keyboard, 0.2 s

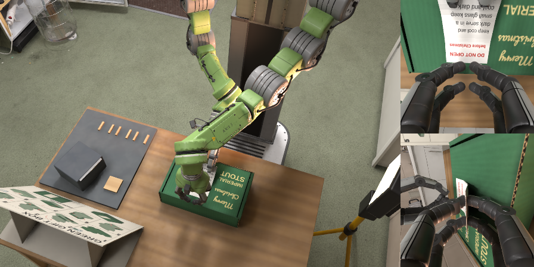R 9 1044 575, -29 52 -80, 17 85 49, 0, tips 18 -5 146, 18 5 145, -18 5 145, -18 -6 145. L -26 1035 472, 1 100 0, 94 0 -33, 4, tips 19 10 147, 18 -10 147, -18 -10 147, -18 11 147. Base. Camera 1910, 0 83 56, 100 1 0

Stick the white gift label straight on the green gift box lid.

L> d2 f3 w8 i1 l1 x1 thumb 0 -3 0 index 0 3 0 middle 0 2 0 ring 0 -2 0
